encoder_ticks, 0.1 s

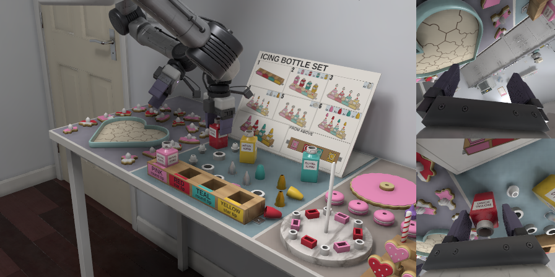R joints 49 -5 -107 76 -129 71 -125, 315 134 66, 0 0 -100, 63 -77 0, 62. L joints -21 45 -31 122 75 -80 34, 113 179 140, -50 -59 -64, 18 -79 59, 94. Torso joints 692. Base. Camera 363 -1196 570, -6 92 -38, 100 6 0
2608,1986,825,2913,585,2860,630,62,1805,2563,1701,3435,2897,1141,2432,94,692,0,0,2048

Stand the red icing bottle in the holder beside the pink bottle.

2599,1981,819,2892,581,2844,623,62,1805,2563,1701,3435,2897,1142,2432,94,692,0,0,2048
